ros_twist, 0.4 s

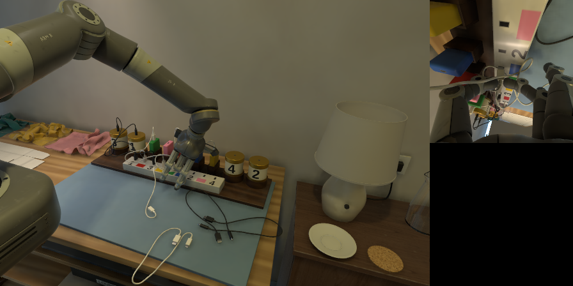R 705 -12 93, 19 40 -89, -98 -1 -21, 9, tips 0 -19 159, 30 95 177, 0 14 161, -30 95 176. Base. Camera -74 -423 627, 84 30 -45, 35 -93 4

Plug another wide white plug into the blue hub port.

twist: {linear: {x: -0.001, y: -0.002, z: -0.006}, angular: {x: -0.21, y: 0.01, z: -0.05}}
gripper: {position: 0.000}
thumb: {thumb_x: 0.000, thumb_y: 0.000, thumb_z: 0.000}
index: {index_x: 0.000, index_y: 0.000, index_z: 0.000}
middle: {middle_x: 0.000, middle_y: 0.000, middle_z: 0.000}
ring: {ring_x: 0.000, ring_y: 0.000, ring_z: 0.000}
cmd_vel: {linear: {x: 0.000, y: 0.000}, angular: {z: 0.000}}
